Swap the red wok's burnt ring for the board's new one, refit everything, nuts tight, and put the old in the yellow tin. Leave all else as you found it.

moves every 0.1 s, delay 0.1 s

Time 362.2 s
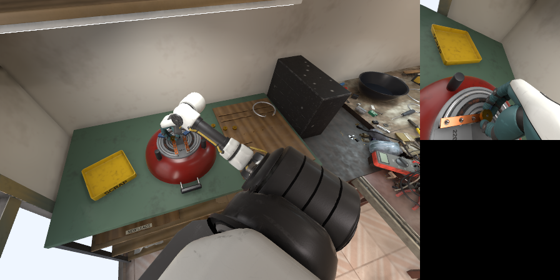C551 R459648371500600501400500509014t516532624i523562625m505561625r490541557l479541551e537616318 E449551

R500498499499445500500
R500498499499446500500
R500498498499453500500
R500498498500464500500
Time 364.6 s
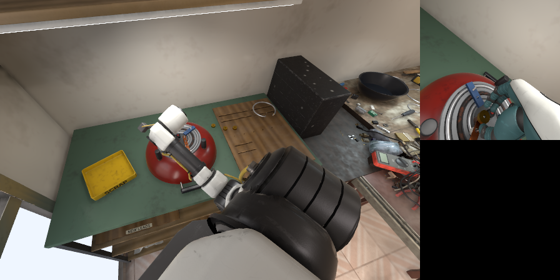C551 R459646372499600500488500599028t515525624i523569625m506568625r490540566l479539559e510629292 E449551

R499501498500556499500
R499501499500556499500
R499501499500549498500
R499500499500540499500
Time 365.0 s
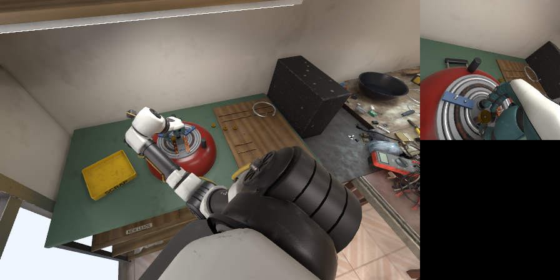C551 R459647372500600500560500580028t515525624i523569625m506568625r490540566l479539559e493623295 E449551

R500499498500525499500
hold
R501498498500502500500
hold
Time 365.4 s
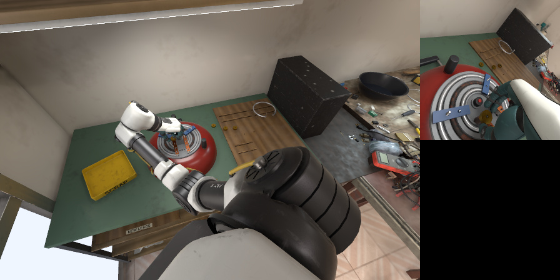C551 R459647371501600500581499559028t515525624i523569625m506568625r490540566l479539559e489620297 E449551

hold
Rt500504500i500495500m500496500
hold
Rt500504500i500495500m500495500
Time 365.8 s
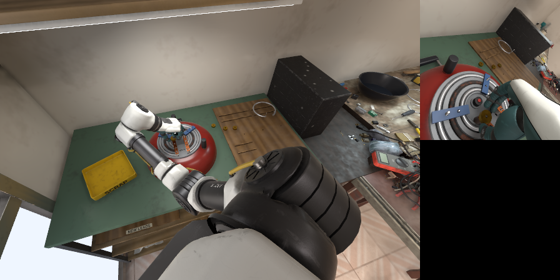C551 R459647371501600500581499559024t515527624i524566626m506566625r490540566l479539559e489620297 E449551

R500499499500499500500t500499500i500495500m500495500
R500499499500498500500m500495500
R500498499500497500500t501506499i500497499m500499499r500500499
R500498498500492500500t501513497i499495498m500497498r500500497l500501498
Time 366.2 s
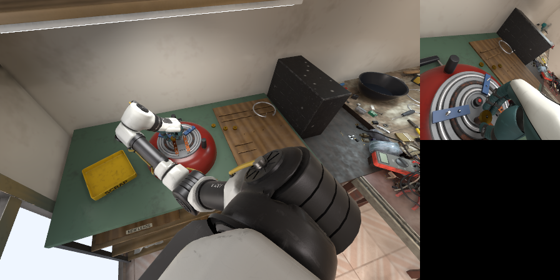C551 R459648372501600500580499560019t515527624i524562626m506561625r490540566l479539559e489620297 E449551

R500498498500485500500t502518495i499493497m500495497l501500497
R500498498500470500500t501516495r500500497l501500497
R500498499500455500500t501516495i498490497m500493497r500500497l501500497
R501498499500447500500r500500497
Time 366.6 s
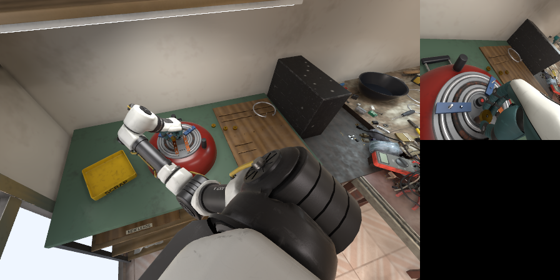C551 R459648371501600500558500581016t515531624i524562625m506561624r490540562l480539556e497625293 E449551

R501498499500446500500r500500497l500500498
R501498499500446500500r500500497l500500498
R500498499500445500500
R500498499500445501500
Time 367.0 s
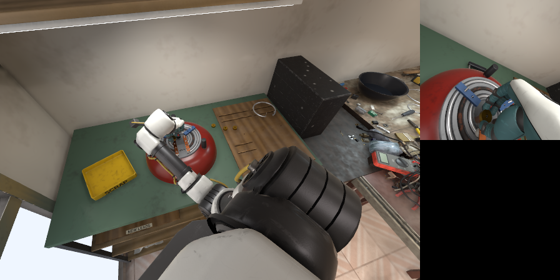C551 R459648372501600500486500599016t516530624i524562625m506561624r491540559l479539553e515630294 E449551

R500498498500445501500t499515496m500494498r499501499l500501499
R500498498500445500500
R500498498500445500500
R500499499499446500500m500493497r500501499l500501499
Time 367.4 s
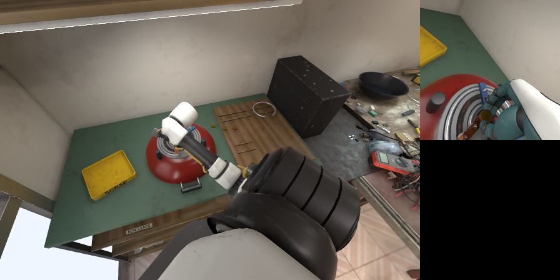C551 R458647371501600501421500561016t516531624i524562625m506561625r490540558l479540552e535623307 E449551

R501499499499446500500
R501499499499446500500
R501499499499445500500r500501499l500501499
R501499499499445500500
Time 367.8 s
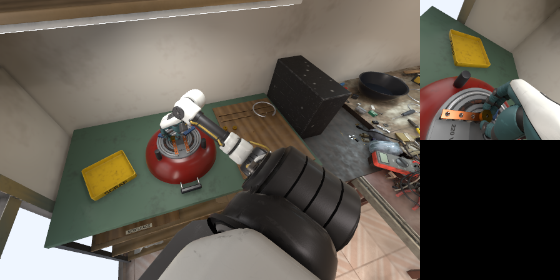C551 R458647371500600501400500490016t515531624i524562625m506562625r490541557l478541551e535614321 E449551

R500498499499446500500
R500498499499453500500
R500498498499464500500
R501498498500479500500
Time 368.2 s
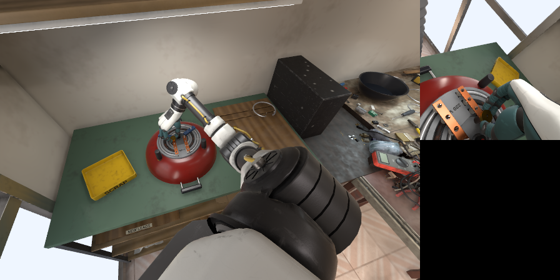C551 R459647371499600500430499429016t515531624i524562625m506561625r490542556l478542551e517608327 E449551

hold
R501498498500498499500
hold
hold
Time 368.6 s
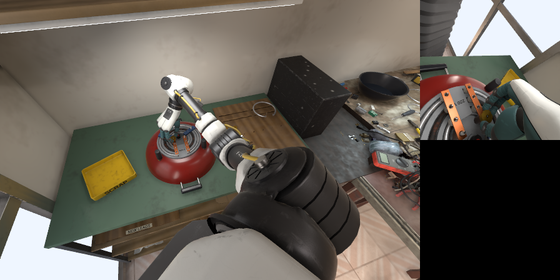C551 R459647371499600500440499420016t514530624i524562625m506561625r490542556l478542551e514608327 E449551

hold
R501497499500505500500t500508498i499496499m500497499r500501500
R501497499500511500500t500501500i500499500m500499500r500500499
R501496499501528500500t500498500i500502500m500502500r500499500
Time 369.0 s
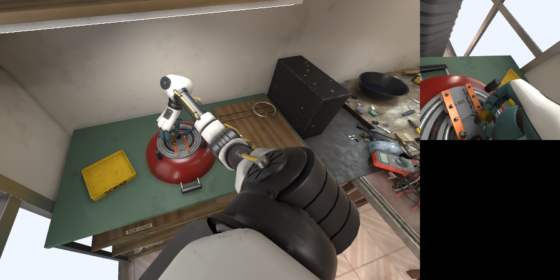C551 R459647371500600499436499423017t514530624i524562626m506562625r490542556l478542551e516608327 E449551

R500496499501544500500t501496500i500504500m500504500r500499500
R501495498501554500500t501495500i500504500m500504500
R500496498500556501500t500497500i500503500r500501500
R499496498500556501500t500499500
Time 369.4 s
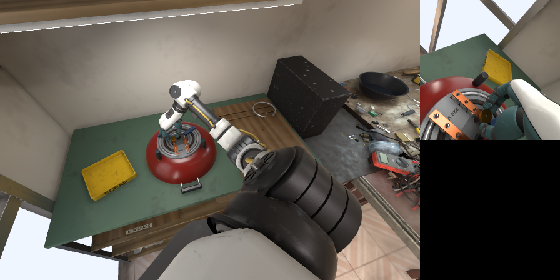C551 R459646371501600500404501473026t514526624i524567626m506567625r490541556l478542551e535613321 E449551

R498496498500555501500
R498497498501554501500i500501500m500501500r500498503l500498504
R498498499501554500500r500498506l500499503
R499498499501554500500r500499505l501498505
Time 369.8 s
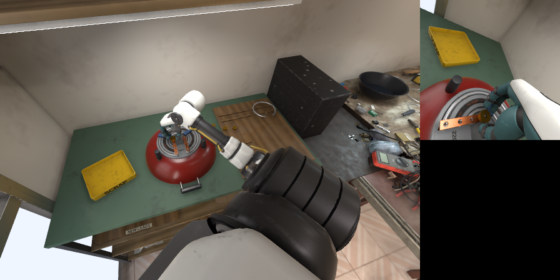C551 R459646371500600500412500548027t514525624i524568626m506567625r490541558l478541553e535623308 E449551

R499498499501554499500r500500503l501499503
R499499499501555499500r500500502
R499500499500555499500r500500502l500500502
R500501499500556499500r500500502
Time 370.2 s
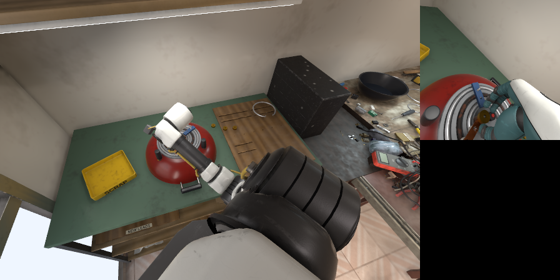C551 R459646372499600500469500595028t514525624i524568626m506568625r490540563l479539556e515629294 E449551

R499502499500556499500r500500502l500500502
R499501499500556499500r500500502l500500502
R499501499500556499500
R499500499500549499500
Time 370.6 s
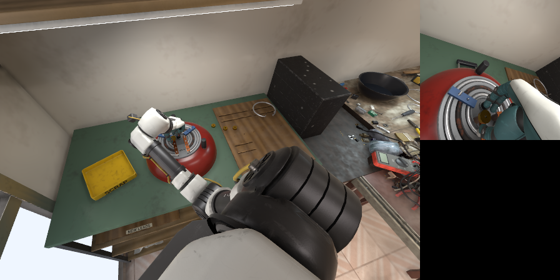C551 R459647372499600500544500590028t514525624i524568626m506568625r490540565l478539559e496625293 E449551

R499500498500540499500
R500499498500525499500
hold
hold
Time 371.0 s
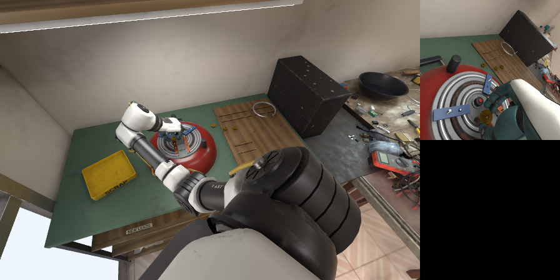C551 R459647371500600500581499559028t514525624i524568626m506568625r490540566l478539559e489620297 E449551

R501498498500500500500
hold
Rt501505500i500494500m500495500
hold
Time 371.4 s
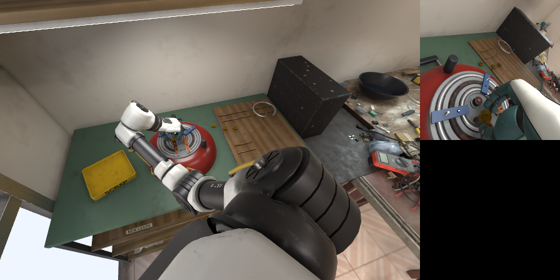C551 R459647371501600500581500559025t515526624i524567626m506567626r490540566l478539559e489620298 E449551

R500498499500499500500t500505500i500493500m500495500
R500498499t500502499i500498499m500499499
R500499499500499500500t501507498i499497498m500498498r500500499l501500499
R500499499500498500500t502512497i499494498m500496498r500500497l501500497
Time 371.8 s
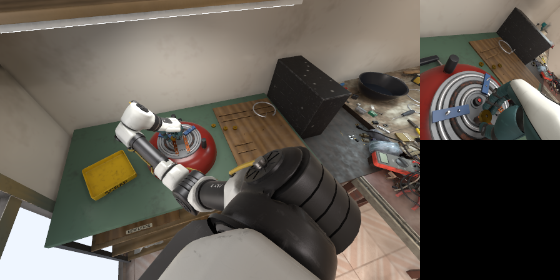C551 R459647371501600500580500559019t514529624i524563625m506562624r490540565l479539559e489620297 E449551

R500498499500496500500t502515496i499493498m500495498
R500498499500491500500t502515496i499493498r500500497l501500497
R500498499500481500500t502516495i499492497m500494498r500500497
R500498499500465500500l500500498
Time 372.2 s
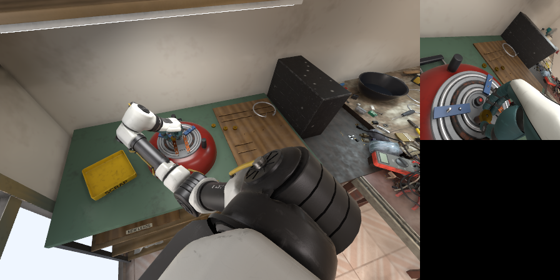C551 R459648371501600499571500570016t515530624i524562625m506561624r491540561l479539555e491622296 E449551

R501498499500452500500i498491497r499500497l500500498
R500498499501446501500i498491498l500500498
R500498499501445501500t502516495r500501497l500501498
R500498499500446500500l500501498
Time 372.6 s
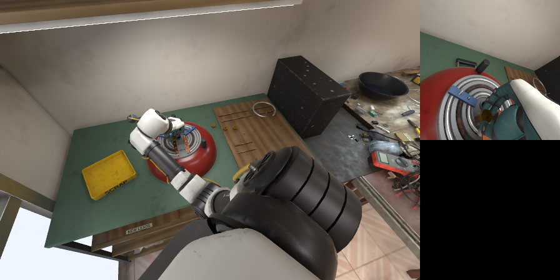C551 R459648372500600500509500600016t515530624i524562626m506561624r490540558l479540553e506629291 E449551

R500498499500445500500
R499498499500445500500i499490497r499501499l500501499
R499498499500445500500
R499498498500445500500
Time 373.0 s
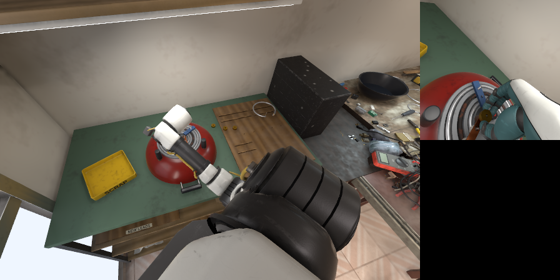C551 R459647372501600501437500578016t516530624i524562626m506561624r490541557l478541551e527627301 E449551

R500498498499446501500t501516495r500502499
R500498498499445500500
R500498498499446500500
R500498498499446500500
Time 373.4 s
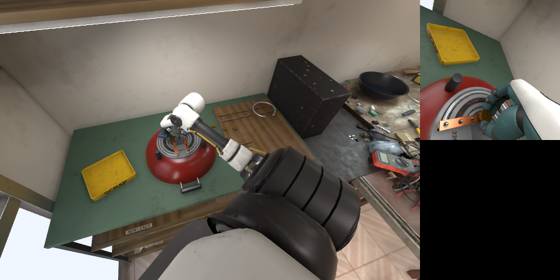C551 R458647371500600501401500513016t515531624i524562626m506561624r490543556l478541551e538617316 E449551

R500498498499446500500
R500498498499444500500
R500498498499448500500
R501498498499456500500
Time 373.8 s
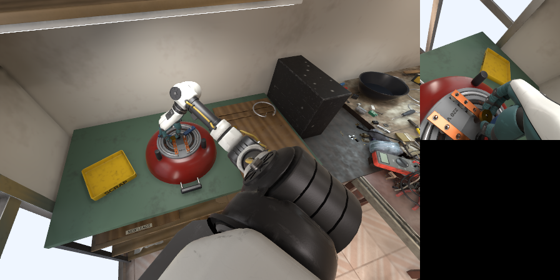C551 R459647371500600500419500442016t515531624i524562626m506561624r490543556l478541551e523610325 E449551

R501498498500468500500
R501498498500483500500
hold
hold
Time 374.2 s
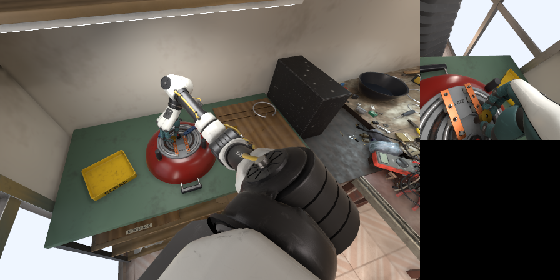C551 R459647371499600499439499420016t514530624i524562626m506561624r490543556l478541551e514607327 E449551

R501497498501504500500t502513496i498492497
R501496498501511500500t501506499i499497499m500498499
R501496498501528499500t500499500i500501500m500501500
R501495499500545499500t501498500i500503500m500503500
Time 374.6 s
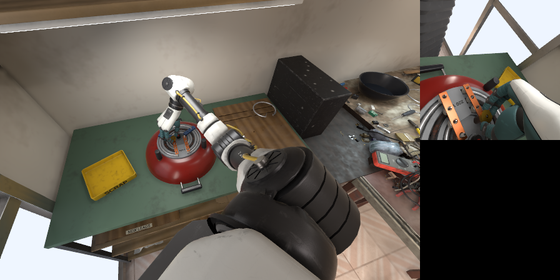C551 R459647371500600500427500432018t513529624i524563626m506562625r490543556l478541551e520609326 E449551

R501495498500555500500t501496500i500505500m500504500
R501495498501557501500
R499496498501557501500t500499500
R498496499501557501500
